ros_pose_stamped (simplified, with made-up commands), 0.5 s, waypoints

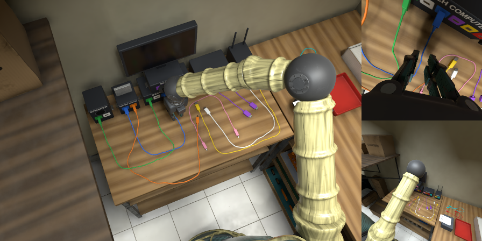R 731 -33 87, 6 2 -100, 16 -99 -1, 24. Camera 206 136 1320, 36 -13 -92, -36 -93 -1
pose: {position: {x: 0.7305, y: -0.0329, z: 0.0867}, orientation: {x: -0.996, y: -0.081, z: -0.028, w: 0.007}}
gripper: {position: 0.0241}

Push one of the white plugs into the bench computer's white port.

pose: {position: {x: 0.7028, y: -0.1715, z: 0.0708}, orientation: {x: -0.993, y: -0.114, z: -0.039, w: 0.003}}
